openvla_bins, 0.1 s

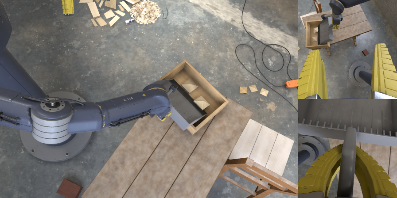R 48 57 1120, 11 24 96, 67 70 -25, 0. L -191 -292 841, 31 84 45, -77 50 -39, 110. Camera 1926, 2 -39 -92

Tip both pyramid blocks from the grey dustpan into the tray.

129 126 126 127 127 128 0 128 128 128 128 128 128 255
